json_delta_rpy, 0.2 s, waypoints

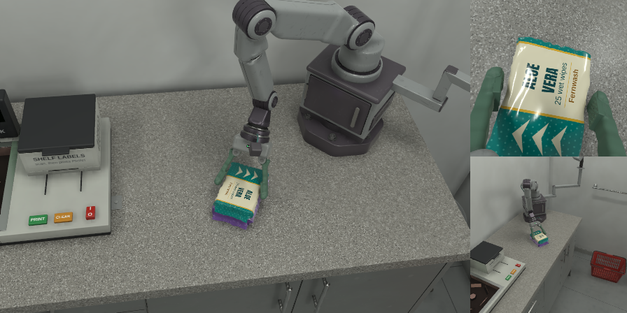R 380 -68 968, 59 18 -78, 29 -96 0, 100. Camera 1002 308 1953, -54 -35 -77, -59 81 5

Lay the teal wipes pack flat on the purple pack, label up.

{"arm": {"position": {"x": 0.4, "y": 0.1, "z": 15.5}, "rotation": {"roll": -0.2, "pitch": -0.3, "yaw": 0.0}}}
